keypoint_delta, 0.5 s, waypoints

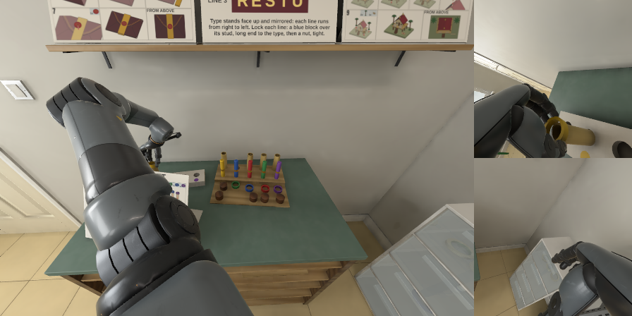R 515 205 55, 0 100 0, 79 0 61, 96, tips 17 -13 122, 29 106 123, 6 107 125, -18 107 121. L -416 492 611, -13 96 -24, 88 -1 -48, 36, tips 17 -21 123, 26 -73 124, 6 -73 125, -14 -43 56. Base. Head 52 37. Camera 636, 0 60 80, 100 0 0

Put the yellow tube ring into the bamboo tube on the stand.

R500500499500500500500500500 L485502472517508561544508547t503470490i499515497m500515494r500501500 B500500500
